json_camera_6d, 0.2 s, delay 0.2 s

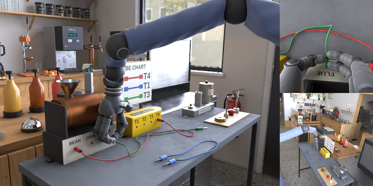R -105 178 954, -5 97 22, -62 14 -77, 3, tips 0 -14 159, 15 10 160, -15 13 161. Base. Camera 397, 1 -98 -19
{"arm": {"position": [-0.105, 0.178, 0.954], "rotation": [0.784, 0.175, -0.596, -0.619, 0.140, -0.773], "gripper": 0.003, "thumb": [0.000, -0.014, 0.159], "index": [0.015, 0.010, 0.160], "middle": [-0.015, 0.013, 0.161]}, "base": [0.000, 0.000, 0.000]}

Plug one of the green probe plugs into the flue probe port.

{"arm": {"position": [-0.112, 0.177, 0.961], "rotation": [0.782, 0.178, -0.597, -0.621, 0.138, -0.772], "gripper": 0.000, "thumb": [0.000, 0.005, 0.146], "index": [0.015, -0.004, 0.151], "middle": [-0.015, -0.005, 0.151]}, "base": [0.000, 0.000, 0.000]}
